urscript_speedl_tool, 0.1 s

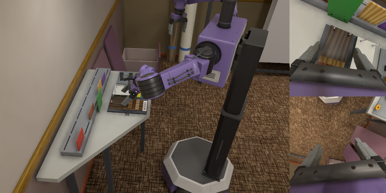R 234 678 1554, 0 100 0, -91 0 -42, 94. L -96 864 1071, -60 80 5, -7 -11 99, 94. Base. Camera 935, 1 63 78, 100 -2 0

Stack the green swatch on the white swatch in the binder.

speedl(in_tool([0.000, 0.000, 0.000, 0.00, 0.00, 0.00]), a=5) # right
rq_move(0) # right
speedl(in_tool([0.077, 0.021, -0.004, -0.08, 0.13, -1.91]), a=5) # left
rq_move(0) # left
set_base([0.000, 0.000, 0.00])
